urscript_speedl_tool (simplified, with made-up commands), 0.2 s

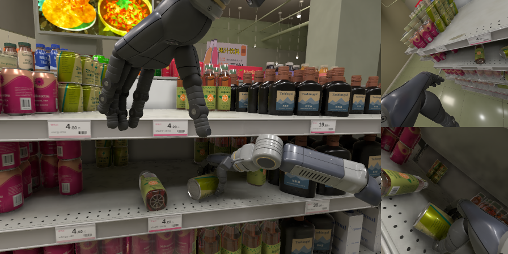R 64 261 662, -26 90 34, -56 -43 71, 68, tips 15 3 124, 21 87 126, 4 84 126, -12 81 121, -27 83 109. L -36 30 273, 0 100 0, 85 0 -53, 96, tips 15 12 123, 21 -106 124, 4 -106 125, -13 -107 122, -28 -104 102. Camera 299, 0 13 99, 100 -2 0

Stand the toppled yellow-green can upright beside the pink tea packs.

right: speedl(in_tool([0.000, 0.000, 0.000, 0.00, 0.00, 0.00]), a=5)
right: rq_move(87)
right: set_thumb([0.000, 0.000, 0.000])
right: set_index([0.000, -0.019, 0.000])
right: set_middle([0.000, -0.019, 0.000])
right: set_ring([0.000, -0.020, 0.000])
right: set_little([0.001, -0.023, 0.001])
left: speedl(in_tool([0.000, 0.000, 0.000, 0.00, 0.00, 0.00]), a=5)
left: rq_move(0)
left: set_thumb([0.000, 0.000, 0.000])
left: set_index([0.000, 0.000, 0.000])
left: set_middle([0.000, 0.000, 0.000])
left: set_ring([0.000, 0.000, 0.000])
left: set_little([0.000, 0.000, 0.000])
